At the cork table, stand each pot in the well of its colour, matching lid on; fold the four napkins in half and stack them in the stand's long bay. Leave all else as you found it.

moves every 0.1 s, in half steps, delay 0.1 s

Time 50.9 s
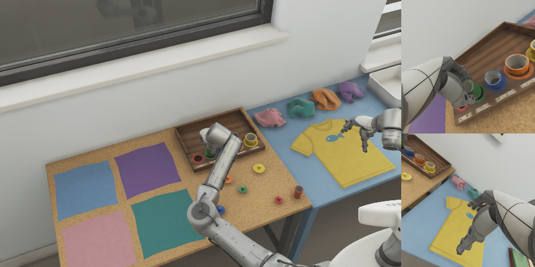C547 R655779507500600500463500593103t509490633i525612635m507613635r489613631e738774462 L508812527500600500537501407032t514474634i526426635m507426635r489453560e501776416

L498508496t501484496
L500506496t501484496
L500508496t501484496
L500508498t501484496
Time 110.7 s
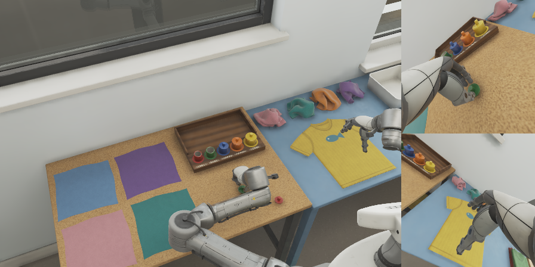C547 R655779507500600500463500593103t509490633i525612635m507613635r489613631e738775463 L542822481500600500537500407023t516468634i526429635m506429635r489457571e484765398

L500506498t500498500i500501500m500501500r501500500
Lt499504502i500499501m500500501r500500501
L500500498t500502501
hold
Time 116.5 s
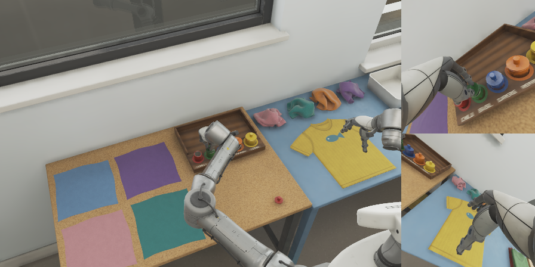C547 R655779507500600500463500593103t509490633i525612635m507613635r489613631e738775463 L508809526501600500537500407004t517461634i525438635m506443635r489453560e497758414

L500508496t497491497
L500508496t496491497
L500508498t496492497
L500510498t496490497
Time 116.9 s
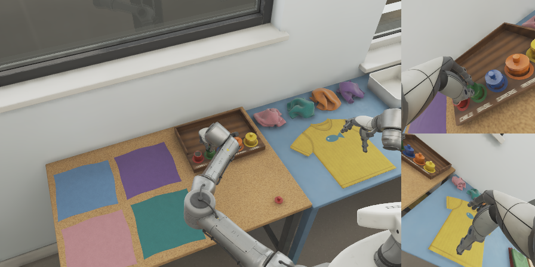C547 R655779507500600500463500593103t509490633i525612635m507613635r489613631e738775463 L508810526501600501537500407004t517460634i525437635m506443635r489453560e497759414

L500498498t497488496i499507498m500504498
Lt497488496
Lt496488496
Lt496488496
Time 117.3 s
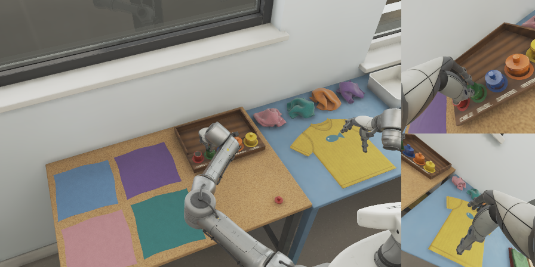C547 R655780507500600500463500593103t509490633i525612635m507613635r489613631e738775463 L508810526501600500537500407004t517460634i526438635m506443635r489453560e497759414

Lt496488496
Lt496488496
Lt498493498i499504498m500502499
Lt500499500i500501500m500501500
Lt500501500i500499500m500499500
hold
Lt500501500i500499500m500499500
Li500499500m500499500
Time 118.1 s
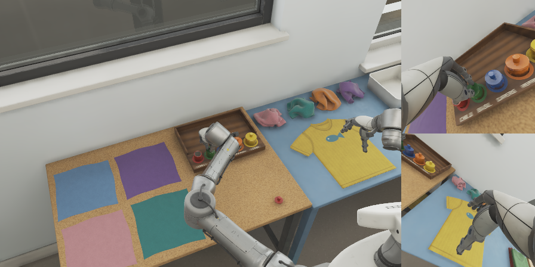C547 R655779507500600500463500593103t509490633i525612635m507613635r489613631e738775463 L508810526501600500537500407007t516462634i526436635m506442635r489453560e497759414

Lt499504500i500496500m500495500
Lt499509500i500491500m500487500r500502504
Lt498511499i500489500m500484499r500503507
Lt499507500i500493500m500490500r500503507
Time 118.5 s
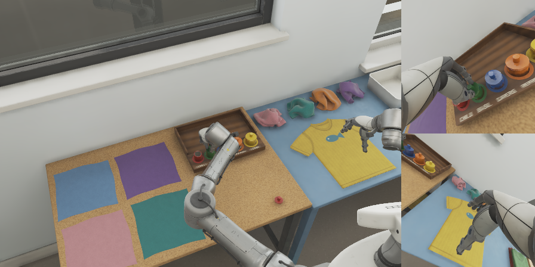C547 R655779507500600500463500593103t509490633i525612635m507613635r489613631e738775463 L508811526501600500537500407016t516466634i526431635m506436635r489454561e497759414

Li500498500r500501506
Li500502500r500500504
Lt500499500m500501500
hold
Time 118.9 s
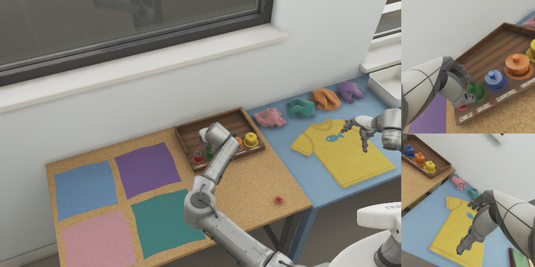C547 R655779507500600500463500593103t509490633i525612635m507613635r489613631e738775463 L508810526501600500537500407031t515473634i526425635m506426635r489457570e497759414

hold
L498490496
L500480496
L502468496
L508462492
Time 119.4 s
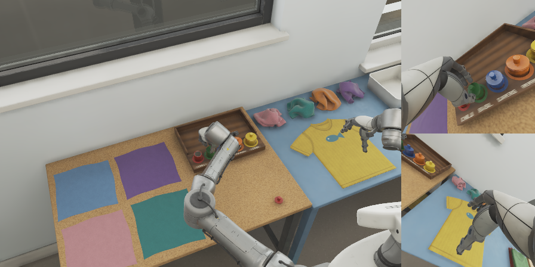C547 R655779507500600500463500593103t509490633i525612635m507613635r489613631e738775463 L508809526501600501537500407029t515472634i526427635m506426635r489456571e497758414

L523468477
L539480463
L553492453498500502500
L563498446e488490484
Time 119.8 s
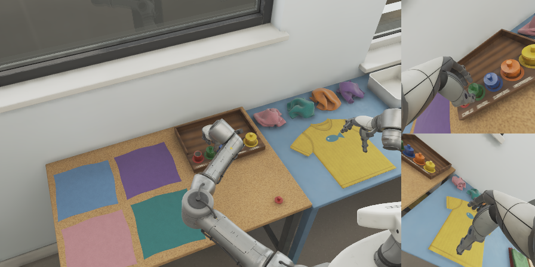C547 R655779507500600500463500593103t509490633i525612635m507613635r489613631e738775463 L513803522500600501537501407029t515472634i526427635m506426635r489456571e494755412

L567504444
L565508444
L565510444
L565510444
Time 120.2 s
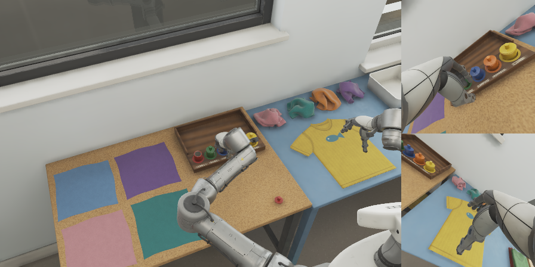C547 R655779507500600500463500593103t509490633i525612635m507613635r489613631e738775463 L527803511499600501537501407029t515472634i526427635m506426635r489456571e491754408

L565512442
L565514442
L565514442e502504504
L565512442e506500508
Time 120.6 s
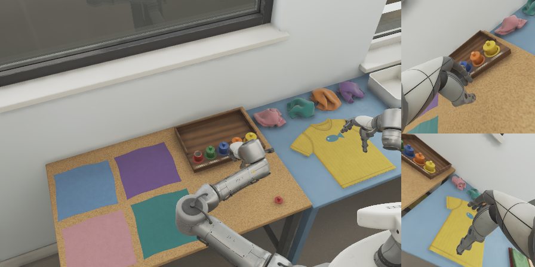C547 R655779507500600500463500593103t509490633i525612635m507613635r489613631e738775463 L540806499499600501537501407029t515472634i526427635m506426635r489456571e490756407

L565510444
L567512444
L567514444
L567514442
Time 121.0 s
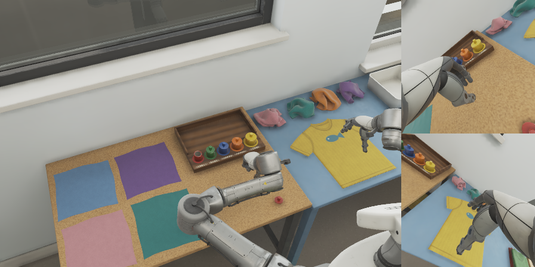C547 R655779507500600500463500593103t509490633i525612635m507613635r489613631e738775464 L554808487499600501537501407029t515472634i526427635m506426635r489456571e492757409

L565512442
L565512444e527508529
L561514447
L555516453
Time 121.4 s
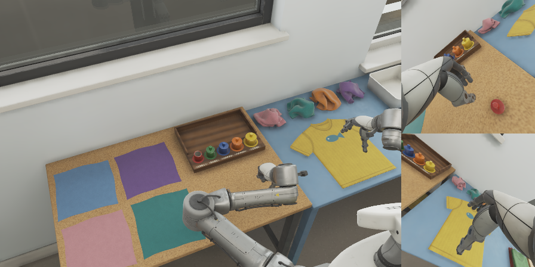C547 R655779507500600500463500593103t509490633i525612635m507613635r489613631e738775463 L569811475500600500537501407029t515472634i526427635m506426635r489456571e496760414

L539526465
L523530477
L512528486
L506520492
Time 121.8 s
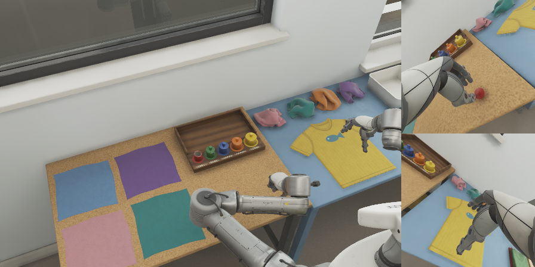C547 R655779507500600500463500593103t509490633i525612635m507613635r489613631e738775463 L578817468500600500537500407029t515472634i526427635m506426635r489456571e501765418

L504508496
hold
hold
hold
